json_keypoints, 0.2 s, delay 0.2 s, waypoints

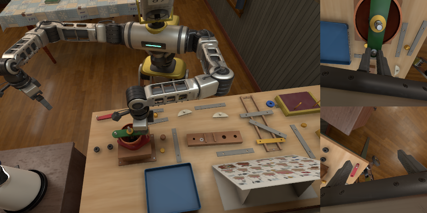R 447 -454 223, 0 0 -100, -37 -93 0, 107. L 476 43 200, 0 0 -100, -97 -23 0, 15. Base. Camera 776 206 827, -55 -16 -82, -22 97 -4
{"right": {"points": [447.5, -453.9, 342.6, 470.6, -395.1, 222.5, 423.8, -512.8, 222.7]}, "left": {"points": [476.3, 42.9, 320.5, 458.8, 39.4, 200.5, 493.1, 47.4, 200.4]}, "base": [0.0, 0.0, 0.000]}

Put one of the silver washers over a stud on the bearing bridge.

{"right": {"points": [446.9, -454.1, 342.6, 470.2, -394.9, 222.7, 424.2, -512.9, 222.4]}, "left": {"points": [475.9, 43.5, 317.3, 461.7, 40.0, 197.3, 490.2, 46.8, 197.3]}, "base": [-0.1, 0.1, 0.000]}
